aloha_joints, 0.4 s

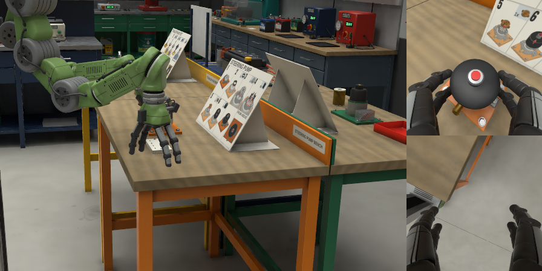R joints 46 4 36 79 105 165 118, 384 -508 106, 1 0 -100, 52 -86 1, 126, tips 18 -74 147, 18 74 147, -18 74 147, -18 -74 147. L joints -33 -23 59 64 109 99 -53, 537 97 86, 57 40 -72, 58 -82 1, 83, tips 19 51 147, 18 -48 147, -18 -47 147, -18 50 147. Torso joints 811. Base. Camera 76 -1945 589, 29 92 -28, 96 -29 2
[-0.568, -0.398, 1.028, 1.123, 1.910, 1.725, -0.932, 0.66, 0.019, 0.051, 0.147, 0.018, -0.048, 0.147, -0.018, -0.047, 0.147, -0.018, 0.050, 0.147, 0.800, 0.066, 0.622, 1.387, 1.833, 2.883, 2.058, 1.00, 0.018, -0.074, 0.147, 0.018, 0.074, 0.147, -0.018, 0.074, 0.147, -0.018, -0.074, 0.147, 0.811, 0.000, 0.000, 0.000]

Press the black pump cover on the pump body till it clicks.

[-0.570, -0.398, 1.027, 1.124, 1.906, 1.723, -0.930, 0.76, 0.019, 0.059, 0.147, 0.018, -0.058, 0.147, -0.018, -0.058, 0.147, -0.018, 0.059, 0.147, 0.799, 0.068, 0.618, 1.388, 1.835, 2.881, 2.061, 1.00, 0.018, -0.074, 0.147, 0.018, 0.074, 0.147, -0.018, 0.074, 0.147, -0.018, -0.074, 0.147, 0.811, 0.000, 0.000, 0.000]
